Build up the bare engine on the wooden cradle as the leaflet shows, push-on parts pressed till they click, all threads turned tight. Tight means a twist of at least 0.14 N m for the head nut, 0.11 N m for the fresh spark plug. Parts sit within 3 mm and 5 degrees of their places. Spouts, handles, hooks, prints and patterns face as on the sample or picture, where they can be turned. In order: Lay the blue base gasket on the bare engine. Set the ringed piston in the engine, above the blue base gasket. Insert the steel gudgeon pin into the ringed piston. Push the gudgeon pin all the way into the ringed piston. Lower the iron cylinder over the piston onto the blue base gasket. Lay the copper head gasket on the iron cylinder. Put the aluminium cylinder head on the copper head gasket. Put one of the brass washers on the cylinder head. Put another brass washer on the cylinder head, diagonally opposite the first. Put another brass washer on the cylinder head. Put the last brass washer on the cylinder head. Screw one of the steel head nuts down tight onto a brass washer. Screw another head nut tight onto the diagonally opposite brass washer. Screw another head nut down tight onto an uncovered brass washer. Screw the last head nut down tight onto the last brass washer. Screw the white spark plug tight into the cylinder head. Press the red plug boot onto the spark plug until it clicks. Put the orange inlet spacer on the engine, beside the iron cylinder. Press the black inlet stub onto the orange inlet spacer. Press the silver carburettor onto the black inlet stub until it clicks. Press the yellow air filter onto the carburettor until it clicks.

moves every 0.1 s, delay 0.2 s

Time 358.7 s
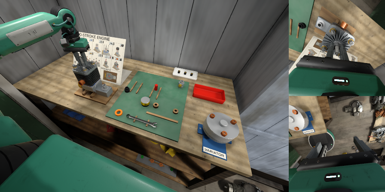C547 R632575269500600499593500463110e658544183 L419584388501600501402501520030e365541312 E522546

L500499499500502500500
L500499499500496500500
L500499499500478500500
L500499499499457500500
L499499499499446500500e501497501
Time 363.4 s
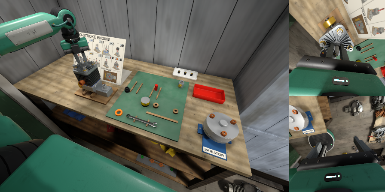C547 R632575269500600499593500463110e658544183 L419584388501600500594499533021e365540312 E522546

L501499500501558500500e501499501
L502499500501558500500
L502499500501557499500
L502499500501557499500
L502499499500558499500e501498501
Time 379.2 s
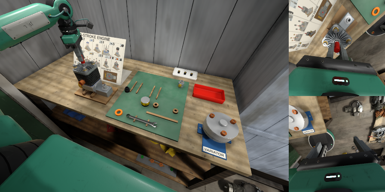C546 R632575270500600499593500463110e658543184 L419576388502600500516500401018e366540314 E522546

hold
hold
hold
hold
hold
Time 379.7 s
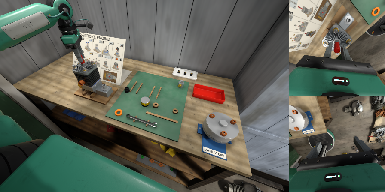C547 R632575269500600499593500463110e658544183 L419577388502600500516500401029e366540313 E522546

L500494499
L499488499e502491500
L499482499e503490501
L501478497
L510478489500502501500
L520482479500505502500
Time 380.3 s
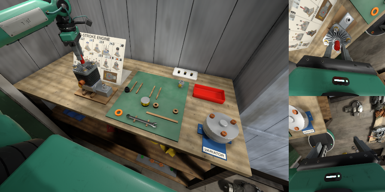C547 R632575269500600499593500463110e658544183 L418573388502600500516500401029e366537313 E522546

L529498471500506502500
L533516467500507502500
L533529467500507502500
L532533468499507502505e501501502
L531536469499507502500
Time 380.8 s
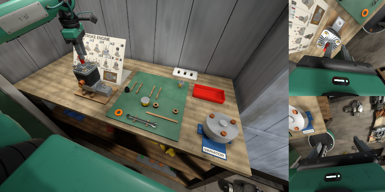C547 R632575269500600499593500463110e658544183 L431571376498600501507501400029e366537313 E522546

L531537469500507501510
L530538470500507501500
L529539472500507502506
L528540473500507502500
L527541473500507502505e517496518
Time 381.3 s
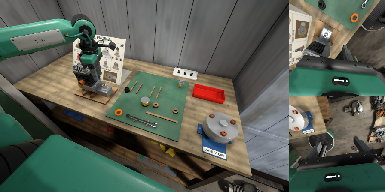C547 R632575269500600499593500463110e658544183 L447590361494600501494501400045e369538317 E522546

L526542474500507501500
L525542476500507501500
L522543478500507501500
L519541482500506501500e526503523
L513534487500505501500e520504518
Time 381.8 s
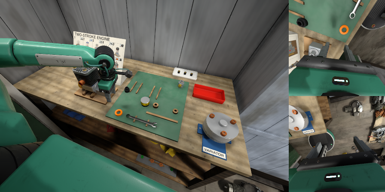C547 R632575269500600499593500463110e658544183 L461612348490600502482500402050e380538328 E522546

L507524493501504501500e511510512
L502513496
hold
hold
hold
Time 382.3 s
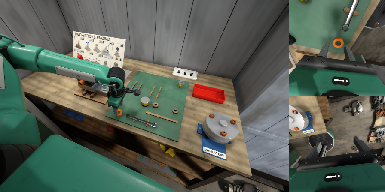C547 R632575269500600499593500463110e658544183 L466626343489599504475501403050e385541334 E522546

L498504498
L496508497499500499500
L496510497
L498510499
L500510500
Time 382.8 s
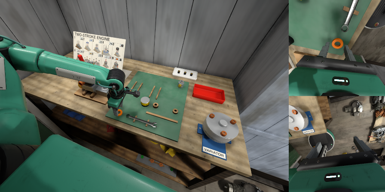C547 R632576269500600499593500463110e657544183 L466627343489599503475500403050e385542333 E522546

L500508500
hold
hold
hold
L499500499501500500460
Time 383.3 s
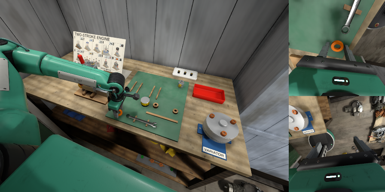C547 R632576269500600499593500463110e658544183 L466632343489599503475500403050e385544334 E522546

L499500499501500500460
L499500499500500500460
hold
hold
hold
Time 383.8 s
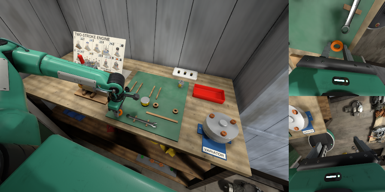C547 R632576269500600499593500463110e658544183 L466632343489599503475500403040e385544334 E522546

L499489499
L498478500
L494468507500501500500
L488465515500502500500e488489487
L483466525500503500500e485491485
L478471531500503500500e485496485
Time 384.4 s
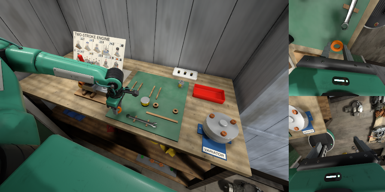C547 R632576269500600499593500463110e658544183 L464622345490599503474500403040e381540330 E522546

L475475535500503500500e486498486
L474478537500503500500
L474481538500503500500
L473484538500502500500
L475490537501502500500
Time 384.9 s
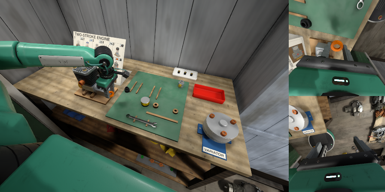C547 R632575269500600499593500463110e658544183 L454610360490599503469500405040e374539323 E522546

L477497533501502500500
L484505523501502500500
L490509513
L496507505
hold
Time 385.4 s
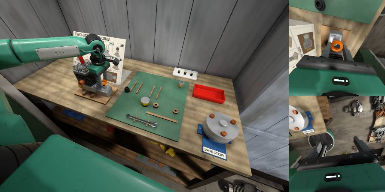C547 R632575269500600499593500463110e658544183 L441607378491600504465500406040e372542321 E522546

L500500499500501500500
hold
hold
hold
L500501499
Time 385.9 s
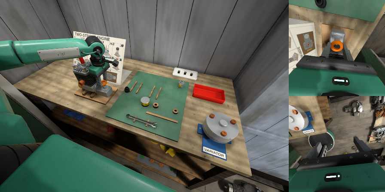C547 R632575269500600499593500463110e658544183 L441608379491600504465500406040e372542321 E522546

L501503499
L501505499501500501500
L500505500
L500505499
L500505499
L500506499e502498502
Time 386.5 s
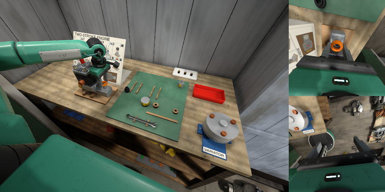C547 R632575269500600499593500463110e658544183 L441611379490599505465501406040e373542322 E522546

L499505499
L500505499
L499505499
L499505499
L500505500
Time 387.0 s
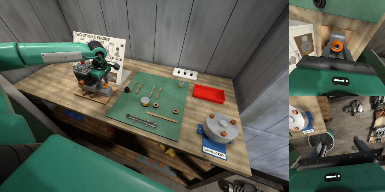C547 R632576269500600499593500463110e658544183 L441614379490599505465501406040e373542323 E522546

L500505499
L500505499
L500505499
L499504500
L499502499
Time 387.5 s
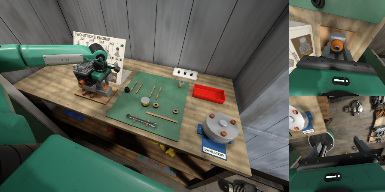C547 R632576269500600499593500463110e658544183 L441617379490599505465501406040e373543323 E522546

hold
hold
L499499499
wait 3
L500499499500500500510
hold
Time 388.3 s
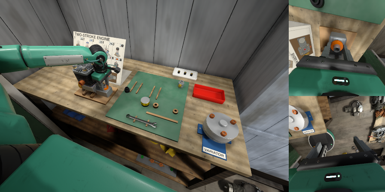C547 R632576269500600499593500463110e658544183 L441618379490599505465501406040e373543323 E522546

hold
hold
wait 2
L500488499
L501476500
L510469502
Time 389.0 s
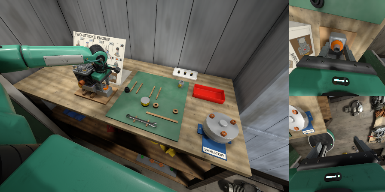C547 R632576269500600499593500463110e658544183 L441616379490599504465501406050e373543323 E522546

L522471504
L534484507
L542500510500499500493e536486528
L544514510
L542519510500500500500
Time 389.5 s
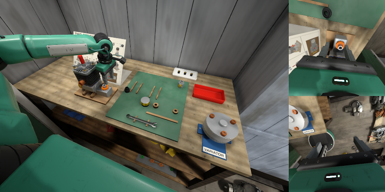C547 R632576269500600499593500463110e658544183 L454607382490599504465501406046e382537330 E522546

L536523508
L529524507501500500500
L519522504
L511517502
L504509500
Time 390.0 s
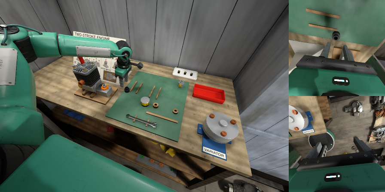C547 R632575269500600499593500463110e657544183 L471618387489599504465500406043e399538341 E522546

hold
hold
L499508499
L499516499
L499520499
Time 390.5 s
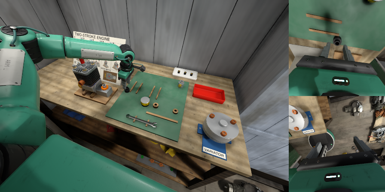C547 R632575269500600499593500463110e658544183 L473622387489599505465501406043e400540343 E522546

L499517500e504505503
L499514499e505503503
L500510500
L499506499
hold
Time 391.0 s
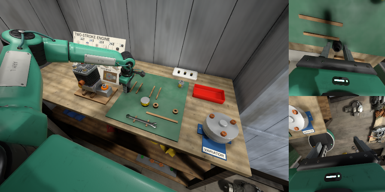C547 R632576269500600499593500463110e658544183 L472630387489599505466501406043e401542344 E522546

hold
L500499499500500500460
L500499500500500500460
L500499500500500500467
hold
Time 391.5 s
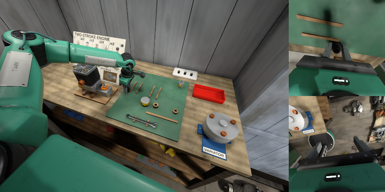C547 R632576269500600499593500463110e658544183 L472631387489599505466501406033e402543344 E522546

L499499499
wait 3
L499488499
L498477498
L490469496
L480468494
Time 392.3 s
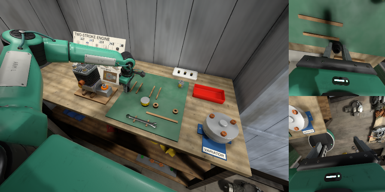C547 R632576269500600499593500463110e657544183 L472628387489599505465501406033e401542344 E522546

L470468492
L463470491
L459474490e467496476
L459478489e468498475
L461483489
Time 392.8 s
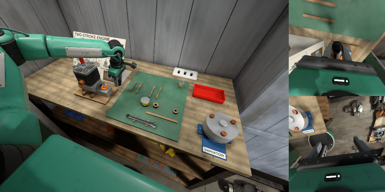C547 R632576269500600499593500463110e658544183 L457611383490599505465501406033e385538333 E522546

L464489490500501501500
L472499493
L482505496
L492505498
hold
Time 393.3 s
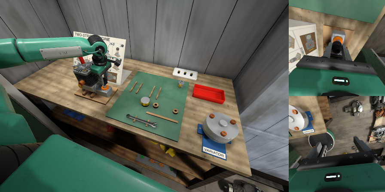C547 R632576269500600499593500463110e658544183 L441608379489599505464501407033e373541322 E522546

hold
hold
L499500499
L500502499
L500504499
L501505499
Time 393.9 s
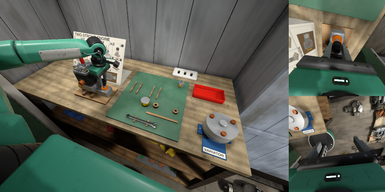C547 R632576269500600499593500463110e658544183 L441609379489599505465501406033e373542322 E522546

L500505499
L500505499
L499505499
L499505499
L500505499
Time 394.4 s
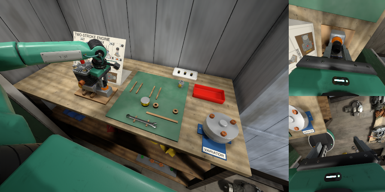C547 R632576269500600499593500463110e658544183 L441612379489599505465501407033e373542323 E522546

L500505499
L500505500
L500504499
hold
L499501499
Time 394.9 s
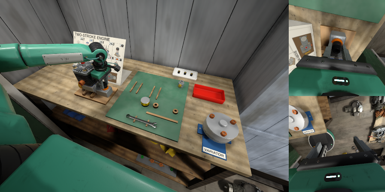C547 R632576269500600499593500463110e658544183 L441615379489599505465501406033e373543323 E522546

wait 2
L499504499
L499507499
L499511499
L499515499
L499517499
hold
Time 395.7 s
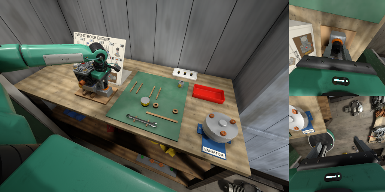C546 R632576269500600499593500463110e658544184 L441615380488599506465501406033e373543324 E522546

hold
L499513499
L499509499
L499506499499499499500
L500503499
L500502499
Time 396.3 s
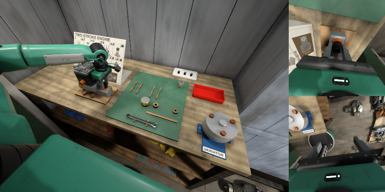C546 R632576270500600499593500463110e658544184 L441615380488599506465501406033e373543324 E522546

L500501499499500499510
L500500499e502495501
Le502496501
hold
hold
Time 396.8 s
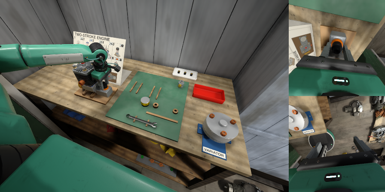C547 R632575269500600499593500463110e658544183 L441615379489599505465500406043e374542323 E522546

hold
hold
L500495499
L499489499
L499482499
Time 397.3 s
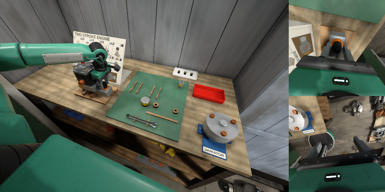C547 R632575269500600499593500463110e658544183 L441614379489599504465500406043e373542323 E522546

L502478499
L515475501500501500500
L530475504500502499500
L544481506500503499500
L551488508500503498500e538482528
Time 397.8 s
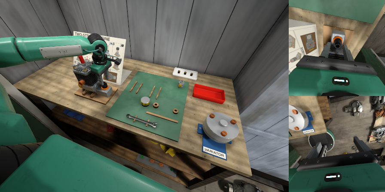C547 R632575269500600499593500463110e658544183 L447603380490599505464501407043e377538325 E522546

L554493508499503498500e543483529
L554495508499503498500e545488528
L555498507499503498500e546492526
L554499508500503498500
L554500508500503498500
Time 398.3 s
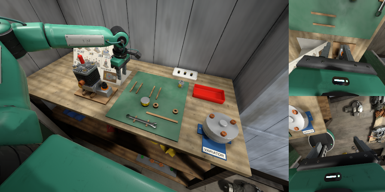C547 R632576269500600499593500463110e658544183 L475600384493600503459500409043e398531339 E522546

L554501508500503498500
L554502508500503498500
L554502508500504498487e552501515
L554504508499504498500e553501512
L554504508499503498500e553506510
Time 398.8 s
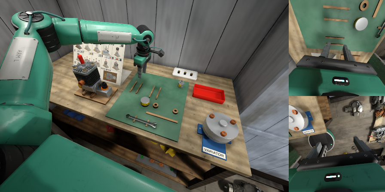C547 R632576269500600499593500463110e657544183 L503601389495600503454500411043e422531349 E522546

L553506508500503498500e553509508
L553507508500503498500e553512505
L553507509500503498500
L552509509500503499500
L552510508500503499500
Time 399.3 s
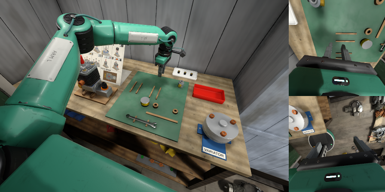C547 R632576269500600499593500463110e657544183 L531604394498600501449500414030e450535353 E522546

L551513508500503498500
L548515508500503498500
L541517507500503498500
L529518505
L516516503500501499500
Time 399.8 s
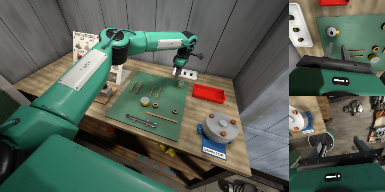C547 R631576269500600499593500463110e657544183 L557612398500600500444500417030e479546348 E522546

L506510502
hold
hold
hold
hold
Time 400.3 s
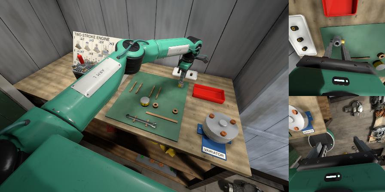C547 R631576269500600499593500463110e657544183 L562617400501600499444500417030e486551346 E522546

L498499499
L497499499
hold
hold
hold
L500507499
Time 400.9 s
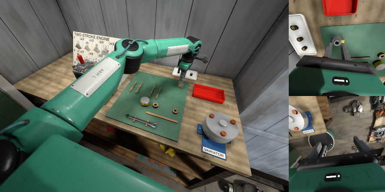C547 R631576269500600499593500463110e657544183 L562617400501600500444500417030e486550346 E522546

L500515499
L500518499
L499513500
L498506499
hold
L498499499
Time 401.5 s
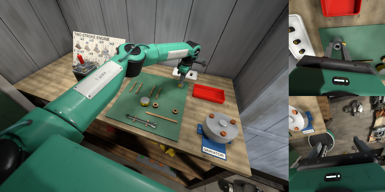C547 R631576269500600499593500463110e657544183 L562623400501600499444500417030e487555345 E522546

L499499499500500500470
hold
hold
L498499499
hold
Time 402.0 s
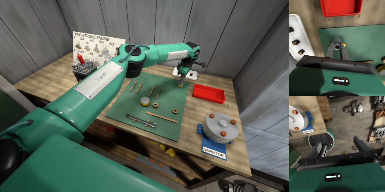C547 R631576269500600499593500463110e657544183 L562624400501600499444500417021e487555345 E522546

hold
L498488499
L496477498
L484468496
L469467494
L456469493e447471514
L450474491e445474512
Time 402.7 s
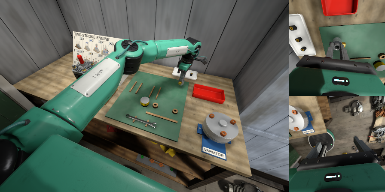C547 R631576269500600499593500463110e657544183 L558615399501600500443500417021e477547349 E522546

L447479490e444480509
L445482490e443483505
L444484491500500500500
L444485491
L444486490
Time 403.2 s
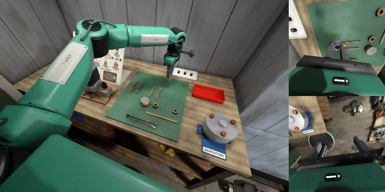C547 R631576269500600499593500463110e657544183 L536604395501600500443501418021e453537353 E522546

L444487490
L443488490
L443489490e449495487
L443490491e451496485
L444491490e452499483
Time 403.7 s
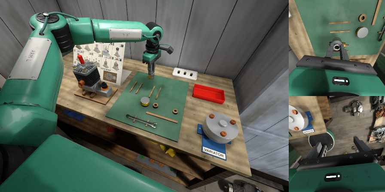C547 R632576269500600499593500463110e657544183 L505597389501600501443501418021e418531348 E522546

L444492490500499500500e452501480
L443492490
L443494491
L444495491
L444497490
